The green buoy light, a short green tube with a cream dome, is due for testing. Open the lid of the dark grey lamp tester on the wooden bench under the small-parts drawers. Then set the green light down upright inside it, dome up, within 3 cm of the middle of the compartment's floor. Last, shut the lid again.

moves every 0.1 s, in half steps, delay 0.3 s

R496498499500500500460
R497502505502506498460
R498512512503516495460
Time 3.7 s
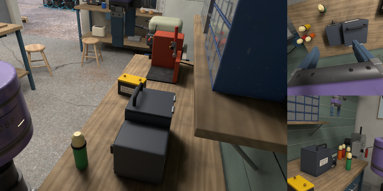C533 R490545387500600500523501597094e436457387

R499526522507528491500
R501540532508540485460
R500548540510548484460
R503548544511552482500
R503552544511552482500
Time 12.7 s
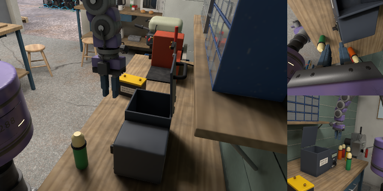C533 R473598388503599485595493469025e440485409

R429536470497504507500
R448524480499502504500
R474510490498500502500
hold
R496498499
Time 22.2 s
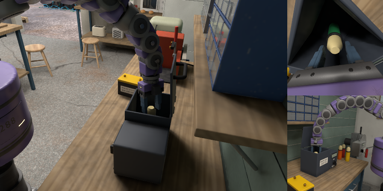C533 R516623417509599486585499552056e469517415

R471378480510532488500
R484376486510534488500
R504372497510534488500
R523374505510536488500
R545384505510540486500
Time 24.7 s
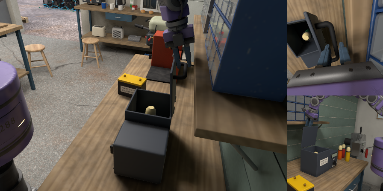C533 R542576411532595493592468479025e467494403

hold
hold
hold
R498498500500500500484
hold
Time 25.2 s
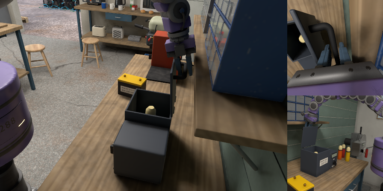C533 R544581411532595493592467479025e469497402

hold
hold
R492496499
R474496502499500496500
R449496508499498494500
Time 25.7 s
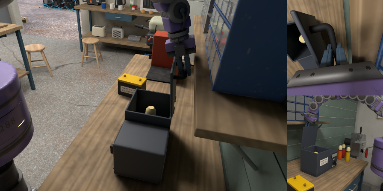C533 R544581411532595493592467479014e469498402

R423502516497498496500
R416512517497498494500
R414524519497498494500
R412536520495500495500
R418548517495500493500
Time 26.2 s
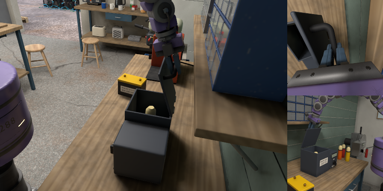C533 R531582414538592493590462479014e457490412

R423558516497500492500
R433566514497498492500
R443572513497500492500
R457566509497500494500
R472550504497500496500
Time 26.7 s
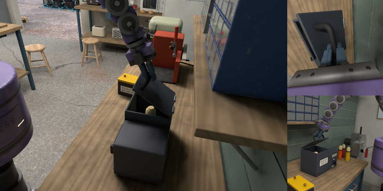C533 R511595418545589491587454480014e443493425

R484530502
R490514502500500500500
R494504501
R494502501
R496500501
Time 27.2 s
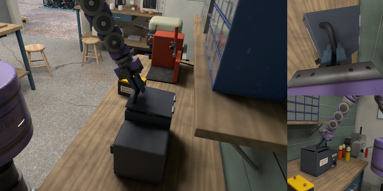C533 R505607419549587489584450481014e442501431

R496500501
R496502501
R496502501500500500500
R496502501
R496502501
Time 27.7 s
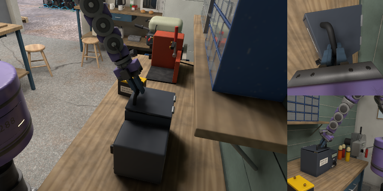C533 R504609419549587489584450481014e442502431

R496502501
R496500501
hold
hold
R496500503500500500530
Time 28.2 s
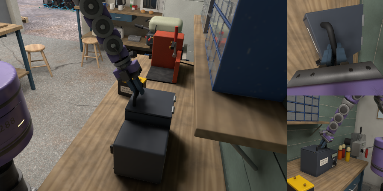C533 R504609419549586489584450481014e442503432

R499500504
R499498506
R499492504
R488476502
R476456500
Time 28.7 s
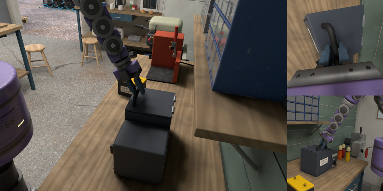C533 R504610420549586489584450481031e442504433

R465430499
R465412497
R473402498500500500500
R484402498
R492420499
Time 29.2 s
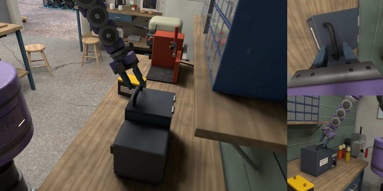C533 R499597421549586489584449481044e433492432

R495444497
R497470496
hold
hold
hold
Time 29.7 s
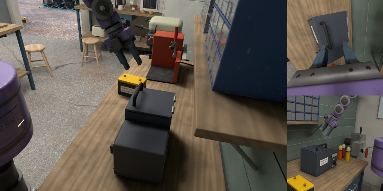C533 R497579421549586489584449481044e424481430

hold
hold
hold
hold
hold
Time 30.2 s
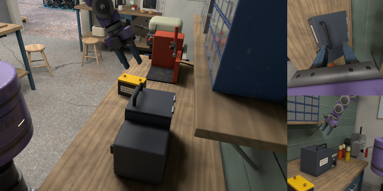C533 R497579421549586489584450481044e424481430

hold
hold
hold
hold
hold
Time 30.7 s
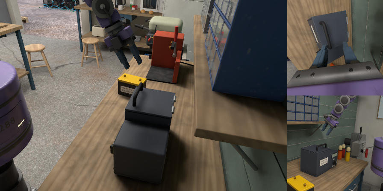C533 R497579421549586489584450481044e424481430

hold
hold
hold
hold
hold
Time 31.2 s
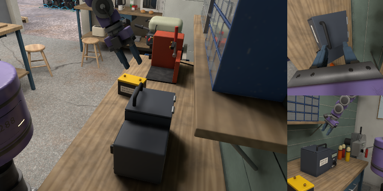C533 R497579421549586489584450481044e424481430

done
